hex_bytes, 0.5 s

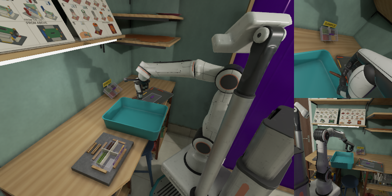R -37 498 890, 5 100 6, -22 -5 97, 0, tips 25 54 155, 26 78 157, 9 64 89, -14 61 80, -31 59 72. Base. Camera 652, 2 49 87, 100 -4 0

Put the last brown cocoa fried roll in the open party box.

C9925D71973F62C263FFF800800800800800800800800800800800800800800800800800800
